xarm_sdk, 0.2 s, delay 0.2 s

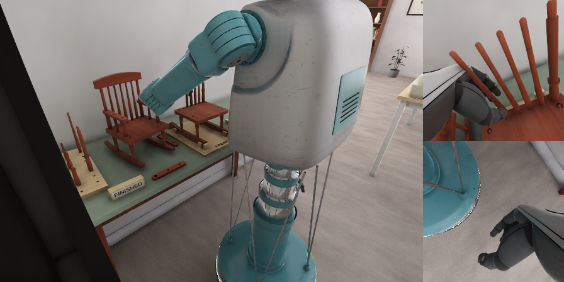R 36 -299 458, -66 -6 -75, 74 7 -67, 24, tips 15 19 124, 16 74 126, 6 43 74. L 539 11 932, 8 -24 -97, -98 -18 -4, 24, tips 15 -28 124, 24 -67 125, 6 -66 126. Base. Camera -310 647 1260, 63 -60 -49, -69 -73 0
right.set_servo_cartesian([35.6, -298.9, 457.8, -138.2, 0.0, 95.1])
right.set_gripper_position(216)
right.move_thumb(15.2, 19.4, 124.2)
right.move_index(15.5, 74.1, 125.7)
right.move_middle(6.3, 43.5, 74.5)
left.set_servo_cartesian([538.6, 10.5, 932.0, -177.6, -14.6, -80.2])
left.set_gripper_position(208)
left.move_thumb(14.9, -27.8, 124.5)
left.move_index(23.5, -66.9, 125.1)
left.move_middle(6.3, -65.8, 125.7)
base.move(0.0, 0.0, 0.0)

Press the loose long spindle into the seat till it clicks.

right.set_servo_cartesian([35.6, -298.8, 457.7, -138.2, 0.0, 95.1])
right.set_gripper_position(217)
right.move_thumb(15.0, 19.0, 125.0)
right.move_index(15.5, 74.3, 125.7)
right.move_middle(6.3, 43.5, 75.0)
left.set_servo_cartesian([534.7, 26.0, 969.4, -178.5, -11.0, -80.0])
left.set_gripper_position(211)
left.move_thumb(14.9, -28.2, 124.5)
left.move_index(23.4, -66.5, 125.0)
left.move_middle(6.8, -65.7, 125.6)
base.move(0.0, -0.1, 0.0)
